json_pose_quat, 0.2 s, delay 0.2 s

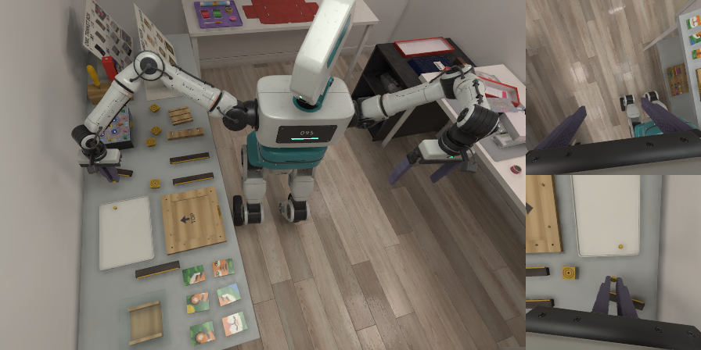R 141 -715 98, 1 0 -100, -2 -100 0, 13. L 379 276 425, 0 0 -100, 0 -100 0, 128. Base. Camera 756 -298 1121, -50 14 -85, 11 99 10
{"right": {"position": [0.141, -0.715, 0.098], "rotation": [0.000, -1.000, 0.010, -0.003], "gripper": 0.013}, "left": {"position": [0.379, 0.276, 0.425], "rotation": [0.000, -1.000, 0.001, 0.000], "gripper": 0.128}, "base": [0.000, 0.000, 0.000]}

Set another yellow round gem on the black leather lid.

{"right": {"position": [0.141, -0.714, 0.098], "rotation": [0.000, -1.000, 0.009, -0.002], "gripper": 0.012}, "base": [-0.028, 0.000, 0.000]}
